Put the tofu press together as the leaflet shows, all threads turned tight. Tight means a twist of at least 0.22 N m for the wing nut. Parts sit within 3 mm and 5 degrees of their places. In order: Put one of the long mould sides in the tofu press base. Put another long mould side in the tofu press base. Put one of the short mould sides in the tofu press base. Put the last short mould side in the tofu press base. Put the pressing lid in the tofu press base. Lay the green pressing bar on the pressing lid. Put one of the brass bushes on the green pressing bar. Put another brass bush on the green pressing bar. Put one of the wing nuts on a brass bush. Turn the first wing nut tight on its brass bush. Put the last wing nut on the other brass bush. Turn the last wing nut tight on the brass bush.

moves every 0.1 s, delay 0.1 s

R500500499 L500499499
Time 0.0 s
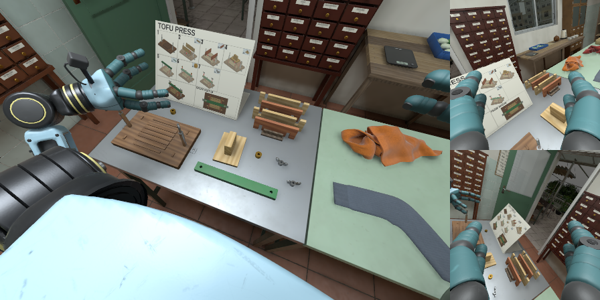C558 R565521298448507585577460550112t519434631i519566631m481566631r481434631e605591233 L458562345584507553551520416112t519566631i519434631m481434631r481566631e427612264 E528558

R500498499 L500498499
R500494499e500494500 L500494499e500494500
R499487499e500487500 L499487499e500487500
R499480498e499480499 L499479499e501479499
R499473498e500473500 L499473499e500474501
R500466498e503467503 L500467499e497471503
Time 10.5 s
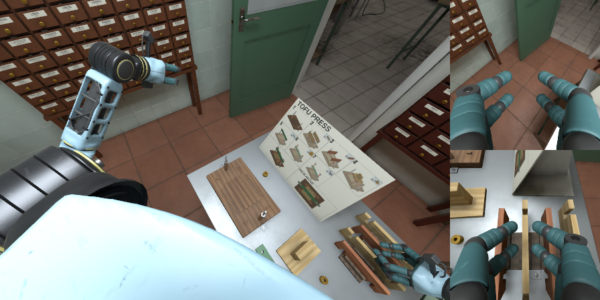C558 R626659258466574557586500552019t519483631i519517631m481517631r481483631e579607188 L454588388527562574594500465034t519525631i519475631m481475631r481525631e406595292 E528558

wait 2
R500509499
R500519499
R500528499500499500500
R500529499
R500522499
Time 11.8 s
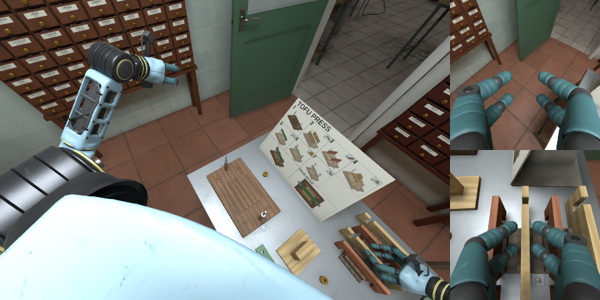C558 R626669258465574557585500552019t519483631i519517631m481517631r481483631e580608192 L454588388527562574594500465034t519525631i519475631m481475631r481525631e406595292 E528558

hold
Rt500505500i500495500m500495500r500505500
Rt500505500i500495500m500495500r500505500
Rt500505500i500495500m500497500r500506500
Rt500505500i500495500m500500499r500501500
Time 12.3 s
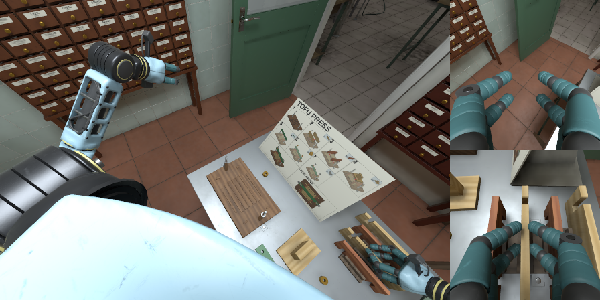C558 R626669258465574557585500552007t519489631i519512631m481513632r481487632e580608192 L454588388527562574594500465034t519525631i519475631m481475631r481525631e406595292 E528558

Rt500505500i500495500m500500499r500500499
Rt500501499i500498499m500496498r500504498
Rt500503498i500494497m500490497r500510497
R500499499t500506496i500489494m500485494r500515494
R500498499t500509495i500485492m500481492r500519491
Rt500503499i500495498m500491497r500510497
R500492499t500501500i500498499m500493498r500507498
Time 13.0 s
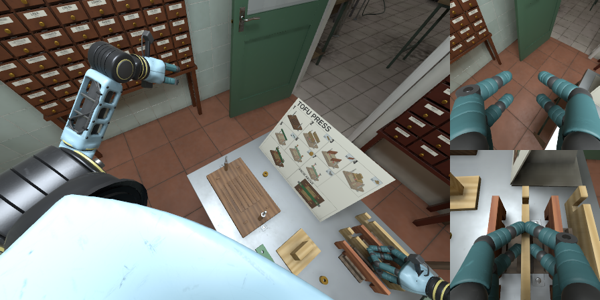C558 R626669258465574557585500552000t519494630i519506630m481512631r481489631e580608192 L454588388527562574594500465034t519525631i519475631m481475631r481525631e406595292 E528558

R500482499t500500499i500499499
R500465499t500501499r500507497
R500446499
R498431500t500501500
R497422500500500501500
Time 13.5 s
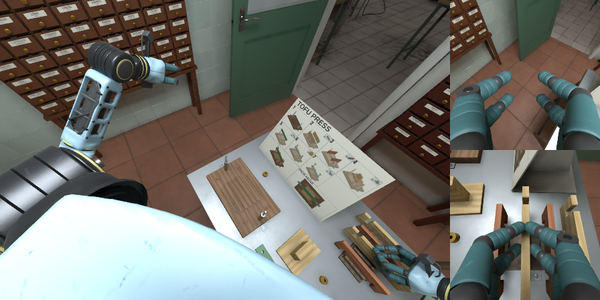C558 R626660258466575557585500552000t519493630i519507630m481513632r481489632e580607189 L454588388527562574594500465034t519525631i519475631m481475631r481525631e406595292 E528558

R489423503
R476429509t500502499i500497499
R458442517e488503496
R441454525
R428466529t500502500
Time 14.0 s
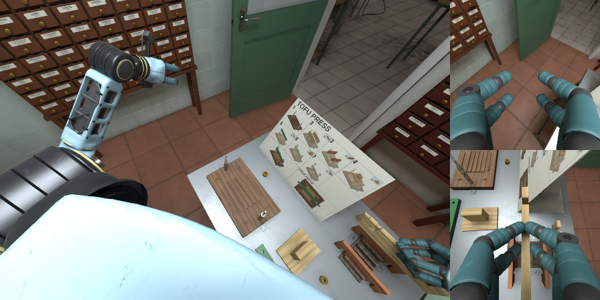C558 R620631261466575557585500552000t519494630i519507630m481513632r481489632e579605184 L454588388527562574594500465034t519525631i519475631m481475631r481525631e406595292 E528558

R421475532
R418483534
R417488534
R417493535e474510507
R417496534e474510510
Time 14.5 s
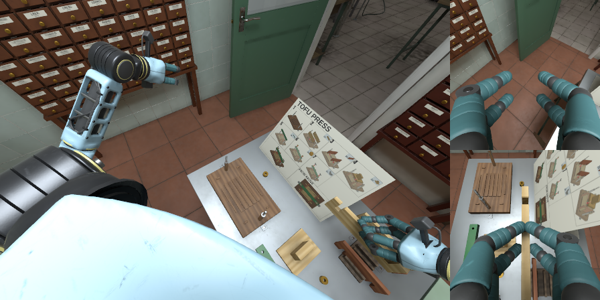C558 R591622274466575556585500552000t519494630i519507630m481513632r481489632e570608184 L454588388527562574594500465034t519525631i519475631m481475631r481525631e406595292 E528558

R417500535e475510514
R417503535e476510517
R417506535e475510520
R417508534e472510522
R418512533
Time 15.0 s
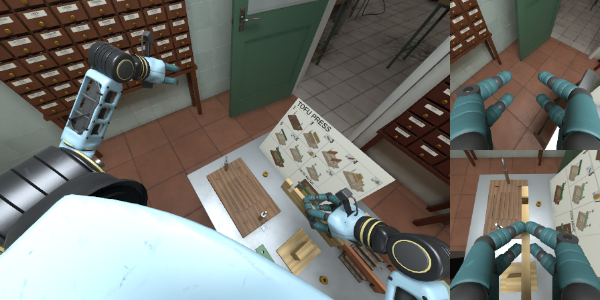C558 R558623288466575556585500552000t519494630i519507630m481513632r481489632e560612189 L454588388527562574594500465034t519525631i519475631m481475631r481525631e406595292 E528558

R418516533
R419521533
R420526532
R425534530
R433544527
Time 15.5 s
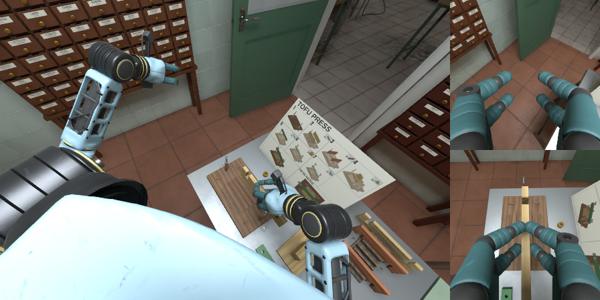C558 R526630302465575556586501552000t519494630i519507630m481513632r481489632e548615199 L454588388527562574594500465034t519525631i519475631m481475631r481525631e406595292 E528558

R447554520
R466563512
R482562504
R493555500
R498540498
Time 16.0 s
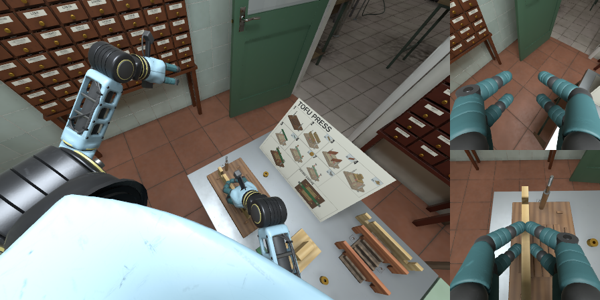C558 R507651311465575557585501552000t519494630i519507630m481513632r481489632e541615204 L454588387527562574594500465034t519525631i519475631m481475631r481525631e407595291 E528558

R500524498
hold
hold
hold
hold
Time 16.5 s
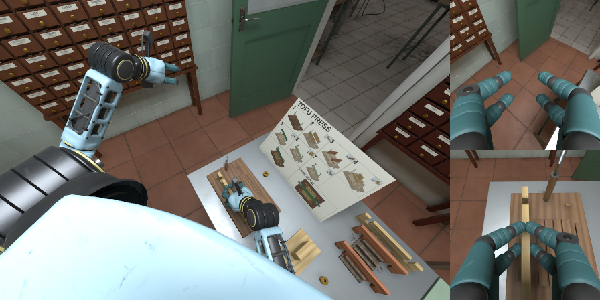C558 R506662311465574557585500552000t519494630i519507630m481513632r481489632e542615204 L454588387528562574594500465034t519525631i519475631m481475631r481525631e406595292 E528558

hold
hold
R500500499500500499500
R499502499500501499500
R498503499
R499505499
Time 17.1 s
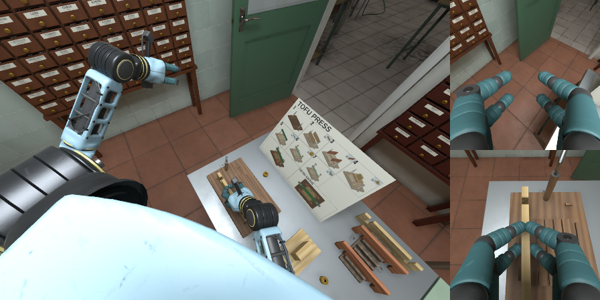C558 R506662311466575557585500552000t519494630i519507630m481513632r481489632e541615205 L454588387528562574594500465034t519525631i519475631m481475631r481525631e406595292 E528558

R500506499
R500506499
R499505500
R499505500501500500500
R500505499502500501500
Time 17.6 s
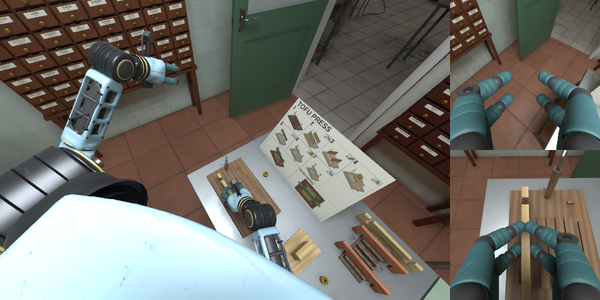C558 R506665311466575557586500552000t519494630i519507630m481513632r481489632e541615205 L454588387528562574594500465034t519525631i519475631m481475631r481525631e406595292 E528558

R501506498503500502500
hold
R501503498502500501500
hold
hold
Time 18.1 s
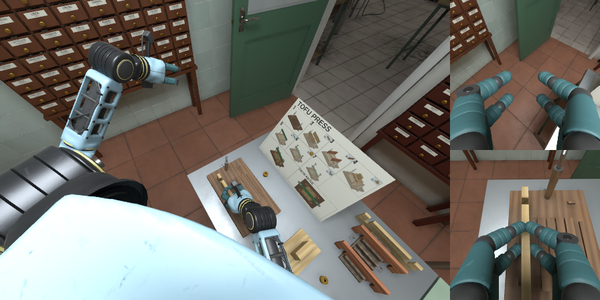C558 R506666311465572559586499552000t519494630i519507630m481513632r481489631e542615205 L454588388528562574594500465034t519525631i519475631m481475631r481525631e406595292 E528558

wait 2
Rt500500499i500498500m500494498r500505498
R501500499t500495500i500504500m500499499r500500499
Rt500490501i500509501m500503500r500495500
R500497499t500490501i500510501m500505500r500494500
R500488499m500505500r500494500
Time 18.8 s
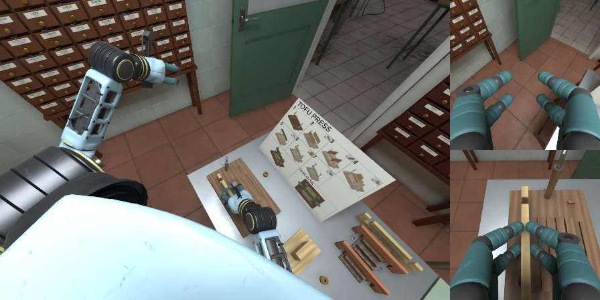C558 R506666311465572559586499552001t519491630i519509630m481513632r481488631e542615204 L454588387528562574594500465034t519525631i519475631m481475631r481525631e406595292 E528558

R502476498i500504500m500503500r500497500
R512464496
R526457492
R546457486e526501485
R563462481
